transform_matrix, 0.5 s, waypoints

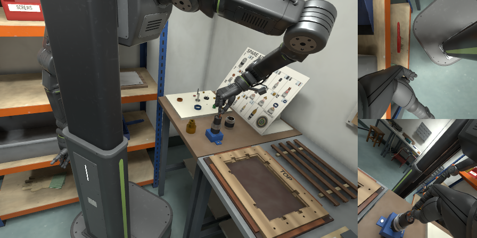R 225 -322 936, -8 9 -99, -69 71 12, 0, tips 13 33 104, 14 43 106, 6 38 55, -8 36 48, -18 34 44. L -111 273 585, -81 -5 -58, -56 -18 81, 81, tips 13 10 103, 18 -89 104, 3 -90 105, -11 -90 102, -24 -88 86. Base. Camera -521 -512 1375, 75 37 -55, 49 -87 9
right matrix: -0.718 -0.692 -0.077 0.225 -0.696 0.712 0.094 -0.322 -0.010 0.122 -0.993 0.936; gripper: 0.000; thumb: 0.013 0.033 0.104; index: 0.014 0.043 0.106; middle: 0.006 0.038 0.055; ring: -0.008 0.036 0.048; little: -0.018 0.034 0.044
left matrix: 0.148 -0.563 -0.813 -0.111 -0.982 -0.183 -0.052 0.273 -0.119 0.806 -0.580 0.585; gripper: 0.081; thumb: 0.013 0.010 0.103; index: 0.018 -0.089 0.104; middle: 0.003 -0.090 0.105; ring: -0.011 -0.090 0.102; little: -0.024 -0.088 0.086
base: 0.000 0.000 0.000

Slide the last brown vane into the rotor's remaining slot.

right matrix: -0.721 -0.690 -0.061 0.224 -0.692 0.714 0.106 -0.322 -0.029 0.119 -0.992 0.939; thumb: 0.013 0.039 0.102; index: 0.015 0.036 0.102; middle: 0.006 0.038 0.054
